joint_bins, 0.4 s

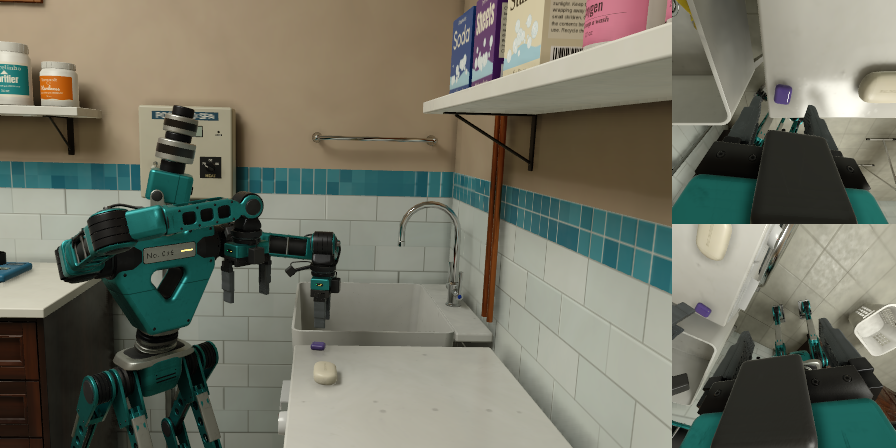R joints 113 11 -89 87 -68 97 -102, 409 17 1053, 0 0 -100, 0 -100 0, 94. L joints 76 56 -65 110 87 -105 85, 424 259 937, 0 0 -100, 56 -83 0, 62. Torso joints 135. Camera 1419 -770 1420, -67 72 -15, 73 68 3

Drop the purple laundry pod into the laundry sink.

128 128 128 128 128 128 128 255 118 129 124 132 121 137 127 160 128
